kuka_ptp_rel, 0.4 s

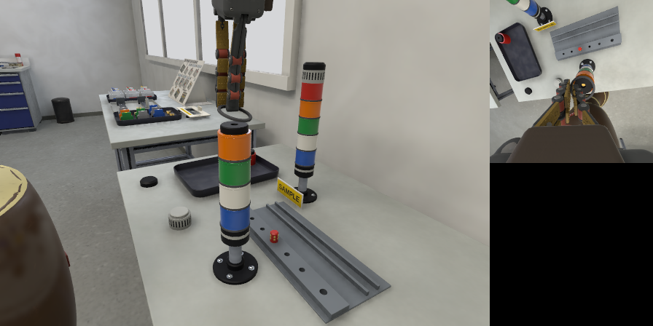R joints 39 -5 28 103 15 56 -14, 427 -248 329, 11 18 -98, -55 -81 -21, 4. Torso joints 212. Camera 93 -549 405, 71 58 -39, 64 -77 1

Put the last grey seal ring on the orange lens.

PTP_REL {A1 0.11, A2 -0.01, A3 0.80, A4 0.78, A5 0.27, A6 -1.49, A7 -0.59}
GRIP(0.0)
